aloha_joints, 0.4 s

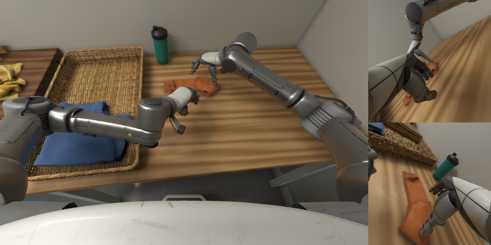R joints 45 37 -44 101 55 -61 6, 691 -90 844, 6 7 -100, 63 77 9, 104, tips 9 -10 133, 25 112 135, 7 113 135, -12 113 132. L joints 50 41 -85 129 -7 -65 80, 514 -25 850, 31 -22 -93, -76 53 -38, 38, tips 14 -23 134, 25 -77 135, 7 -78 135, -11 -78 132. Torso joints 677. Base. Head 0 58. Camera 124 0 1361, 53 0 -85, 0 -100 0
[0.876, 0.721, -1.486, 2.247, -0.126, -1.139, 1.401, 0.37, 0.014, -0.023, 0.134, 0.025, -0.077, 0.135, 0.007, -0.078, 0.135, -0.011, -0.078, 0.132, 0.791, 0.652, -0.766, 1.760, 0.957, -1.072, 0.104, 1.00, 0.009, -0.010, 0.133, 0.025, 0.112, 0.135, 0.007, 0.113, 0.135, -0.012, 0.113, 0.132, 0.677, 0.000, 0.000, 0.000, 0.002, 1.014]

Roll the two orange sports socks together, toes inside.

[0.876, 0.721, -1.486, 2.247, -0.126, -1.139, 1.401, 0.37, 0.014, -0.023, 0.134, 0.025, -0.078, 0.135, 0.006, -0.077, 0.135, -0.011, -0.078, 0.132, 0.785, 0.656, -0.801, 1.732, 0.988, -1.098, 0.064, 1.00, 0.009, -0.010, 0.133, 0.025, 0.113, 0.134, 0.007, 0.113, 0.135, -0.012, 0.112, 0.131, 0.677, 0.000, 0.000, 0.000, 0.002, 1.013]
